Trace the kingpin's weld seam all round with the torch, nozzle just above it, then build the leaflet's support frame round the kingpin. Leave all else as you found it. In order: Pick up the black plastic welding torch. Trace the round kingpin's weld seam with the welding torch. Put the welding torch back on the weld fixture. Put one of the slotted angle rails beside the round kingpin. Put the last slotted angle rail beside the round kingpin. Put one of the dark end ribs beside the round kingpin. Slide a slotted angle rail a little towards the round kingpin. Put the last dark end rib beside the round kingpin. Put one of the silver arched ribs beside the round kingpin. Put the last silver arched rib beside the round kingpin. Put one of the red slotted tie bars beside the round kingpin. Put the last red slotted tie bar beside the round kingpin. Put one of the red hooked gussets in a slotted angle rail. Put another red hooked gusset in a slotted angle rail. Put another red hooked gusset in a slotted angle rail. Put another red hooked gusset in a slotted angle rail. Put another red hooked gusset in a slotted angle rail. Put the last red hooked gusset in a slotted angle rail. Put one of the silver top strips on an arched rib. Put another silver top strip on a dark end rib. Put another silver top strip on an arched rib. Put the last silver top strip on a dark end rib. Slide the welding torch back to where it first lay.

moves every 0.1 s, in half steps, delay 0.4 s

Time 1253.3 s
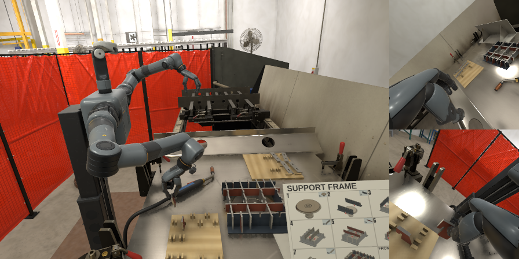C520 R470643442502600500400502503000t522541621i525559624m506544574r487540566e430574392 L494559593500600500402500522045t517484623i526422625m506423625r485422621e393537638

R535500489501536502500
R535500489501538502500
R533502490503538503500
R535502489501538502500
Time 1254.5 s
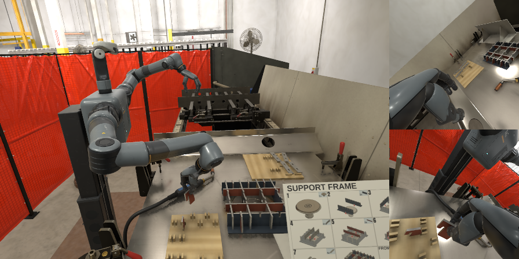C520 R491637437499600504430497571000t522541621i525559624m506544574r487540566e432571393 L494559593500600500402500522045t517484623i526422625m506423625r485422621e393537638

R535500489501538502500
R535500489501538502500
R535500489503536500500
R535500489501536502500e500496500
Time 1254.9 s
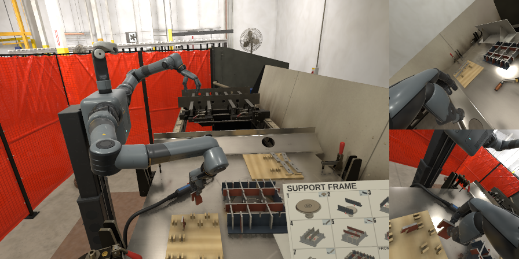C520 R499638435499600506452495588000t522541621i525559624m506544574r487540566e432573393 L494559593500600500402500522045t517484623i526422625m506423625r485422621e393537638

R533500490501538502500e499494498
R535500492501538502500e499496498
R535502489502538499500
R535500489502538499500
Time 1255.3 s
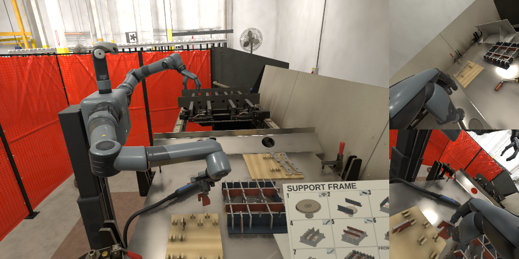C520 R507638432500600507478493597000t522541621i525559624m506544574r487540566e432574393 L494559593500600500402500522045t517484623i526422625m506423625r485422621e393537638

R534500487502536499500
R535500489502538496500
R535500492502538496500
R535498492502538499500
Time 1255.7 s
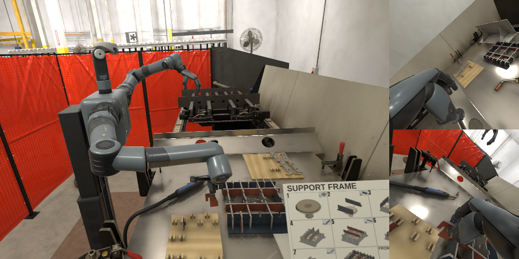C520 R515638430501600508507492599000t522541621i525559624m506544574r487540566e432573393 L494559593500600500402500522045t517484623i526422625m506423625r485422621e393537638

R533500490502536499500
R535500489502538496500
R535500489502538496500e497482497
R533500490500536497500e502484499
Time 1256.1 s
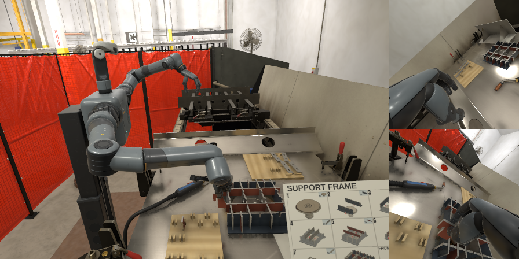C520 R522638428505599509534490594000t522541621i525559624m506544574r487540566e431573392 L494559593500600500402500522045t517484623i526422625m506423625r485422621e393537638

R535498492500536497500
R535500492502538496500
R535500492502538496500
R535500492500538497500
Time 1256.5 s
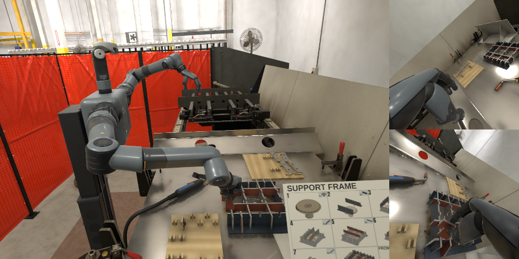C520 R530638425508599509558488580000t522541621i525559624m506544574r487540566e430571392 L494559593500600500402500522045t517484623i526422625m506423625r485422621e393537638

R535500489500538497500
R536500490500538497500
R535500492500538497500
R536498493502538496500
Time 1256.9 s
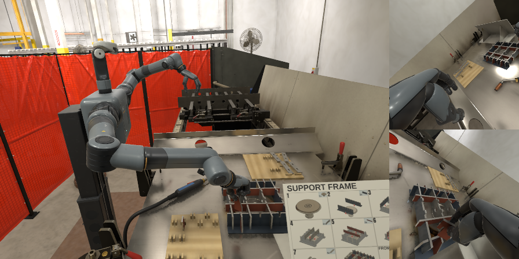C520 R538639423512599507578486561000t522541621i525559624m506544574r487540566e431569392 L494559593500600500402500522045t517484623i526422625m506423625r485422621e393537638

R538498492502538496500
R535502492500538497500
R532502491500538497500
R529502491500538497500
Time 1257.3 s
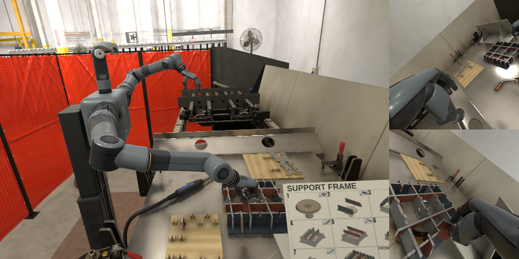C520 R546639421515599504592485537000t522541621i525559624m506544574r487540566e433569393 L494559593500600500402500522045t517484623i526422625m506423625r485422621e393537638

R523502493500534497500
R519506497500526497500
R516518497499514498500
R513526497
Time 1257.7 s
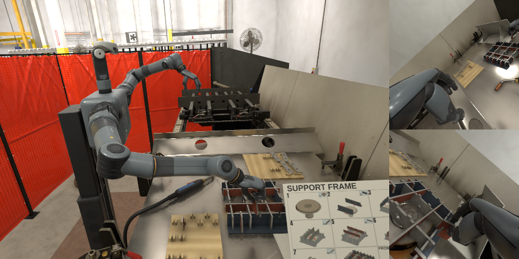C520 R553639419517599502598483510000t522541621i525559624m506544574r487540566e436577395 L494559593500600500402500522045t517484623i526422625m506423625r485422621e393537638

R509520498
hold
hold
hold
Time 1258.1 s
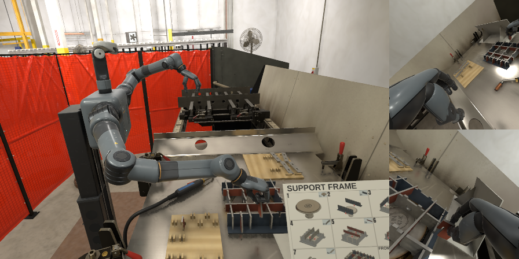C520 R557642418518598499598482495000t522541621i525559624m506544574r487540566e438585399 L494559593500600500402500522045t517484623i526422625m506423625r485422621e393537638

hold
hold
R501500502500506500500
R504502502501512502500
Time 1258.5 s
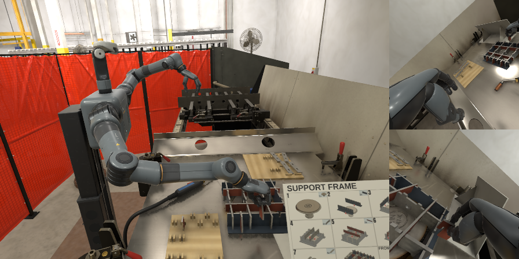C520 R558644418518598499598482495000t522541621i525559624m506544574r487540566e439587400 L494559593500600500402500522045t517484623i526422625m506423625r485422621e393537638

R507504505503516503500
R506506508503516503500
R505506506501514502500
R504502505501512502500
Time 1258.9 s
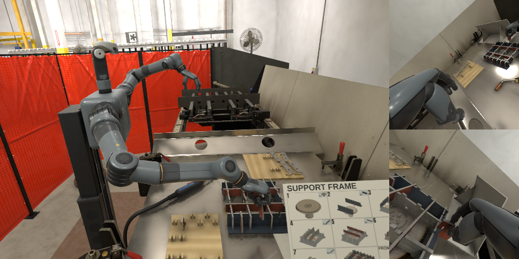C520 R558644418518598498598482492000t522541621i525559624m506544574r487540566e439587400 L494559593500600500402500522045t517484623i526422625m506423625r485422621e393537638

hold
R500500500
hold
hold
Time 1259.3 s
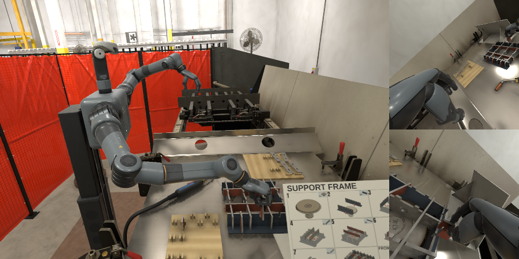C520 R559646419516599498597484481000t522541621i525559624m506544574r487540566e441591403 L494559593500600500402500522045t517484623i526422625m506423625r485422621e393537638

R500510500
R500520500
R497526500501500502500
R499524498
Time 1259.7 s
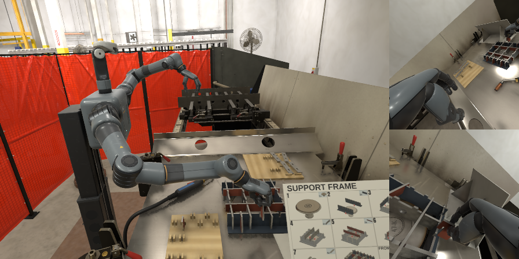C520 R560646419515599498597485479000t522541621i525559624m506544574r487540566e442591404 L494559593500600500402500522045t517484623i526422625m506423625r485422621e393537638

R500522500
R500516500
R500512500
R498512501
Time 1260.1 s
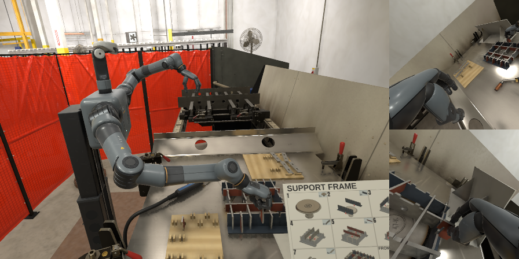C520 R559650419515599499597485479000t522541621i525559624m506544574r487540566e442593405 L494559593500600500402500522045t517484623i526422625m506423625r485422621e393537638

R498508501
hold
hold
hold
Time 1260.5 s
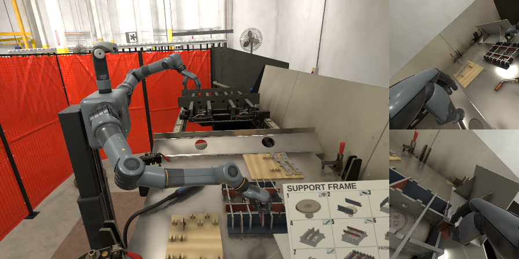C520 R560653419515599499597485479000t522541621i525559624m506544574r487540566e442595406 L494559593500600500402500522045t517484623i526422625m506423625r485422621e393537638

R500498500
hold
hold
hold
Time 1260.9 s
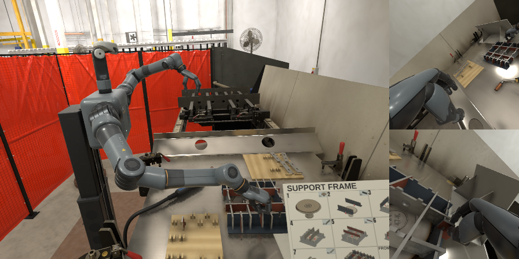C520 R559655419515599499597485479000t522541621i525559624m506544574r487540566e442595406 L494559593500600500402500522045t517484623i526422625m506423625r485422621e393537638

hold
hold
hold
hold
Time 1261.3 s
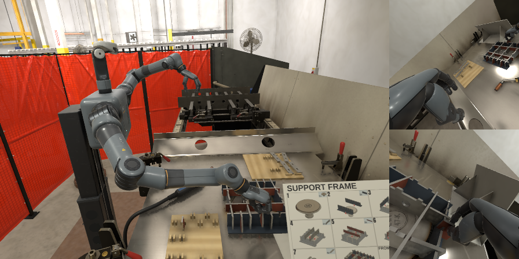C520 R559655419515599499597485479000t522541621i525559624m506544574r487540566e442595406 L494559593500600500402500522045t517484623i526422625m506423625r485422621e393537638

hold
hold
hold
hold
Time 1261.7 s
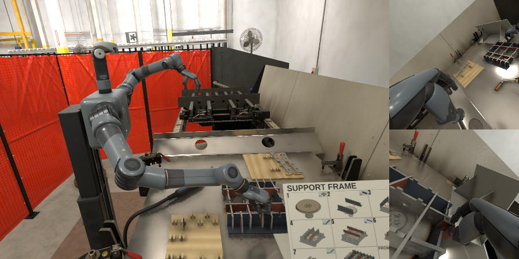C520 R559655419515599499597485479000t522541621i525559624m506544574r487540566e442595406 L494559593500600500402500522045t517484623i526422625m506423625r485422621e393537638

hold
hold
hold
R500504500498500501500
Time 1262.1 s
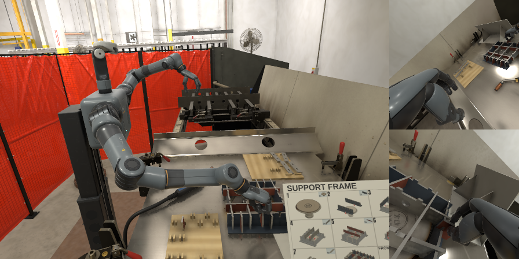C520 R559655419515599499597485479000t522541621i525559624m506544574r487540566e442595406 L494559593500600500402500522045t517484623i526422625m506423625r485422621e393537638

R498510501497500500500
R498512501
R498512504
R498508504
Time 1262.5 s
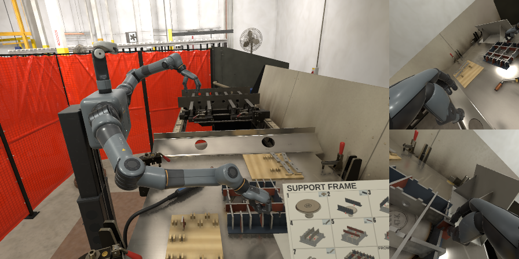C520 R559655419515599499597485479000t522541621i525559624m506544574r487540566e442595406 L494559593500600500402500522045t517484623i526422625m506423625r485422621e393537638

R498510504
R500512503
R503510500
hold
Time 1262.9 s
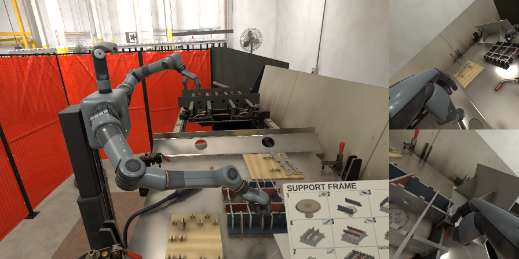C520 R559657419515599498597485479000t522541621i525559624m506544574r487540566e443597407 L494559593500600500402500522045t517484623i526422625m506423625r485422621e393537638

hold
hold
R500504500e504496499
R500510500498500501500
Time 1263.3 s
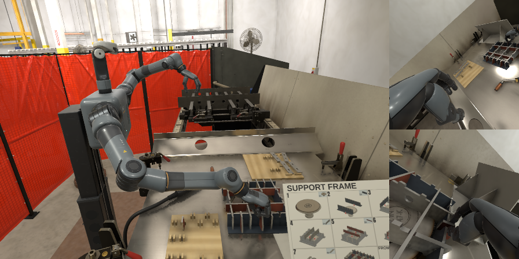C520 R559659419515599498597485479000t521541621i525558624m506544574r487540566e443598408 L494559593500600500402500522045t517484623i526422625m506423625r485422621e393537638

R500512500500500503500
R500512500
hold
hold
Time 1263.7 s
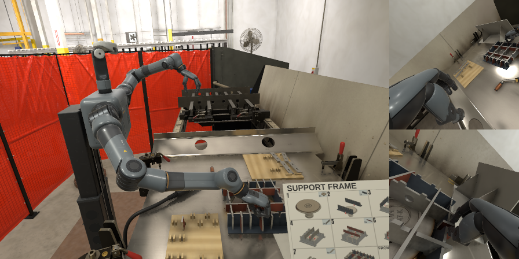C520 R559660419515599497597485479000t521541621i525558624m506544574r487540566e443598408 L494559593500600500402500522045t517484623i526422625m506423625r485422621e393537638

hold
hold
hold
hold
